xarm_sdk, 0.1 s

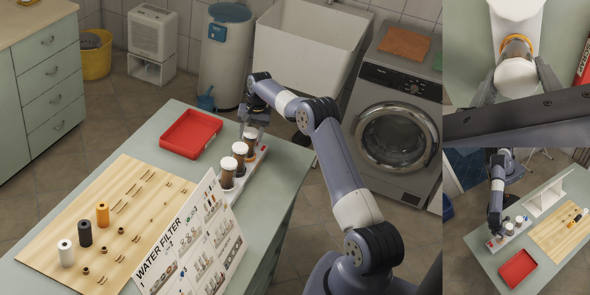R 545 -442 130, 0 0 -100, 96 28 0, 55. Base. Camera 155 884 1198, 27 -72 -64, -90 -43 10
arm.set_servo_cartesian([545.0, -441.7, 130.2, -180.0, 0.3, 106.5])
arm.set_gripper_position(427)
base.move(0.0, 0.0, 0.0)

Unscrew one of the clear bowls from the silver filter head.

arm.set_servo_cartesian([544.2, -441.6, 130.1, -180.0, 0.2, 122.9])
arm.set_gripper_position(350)
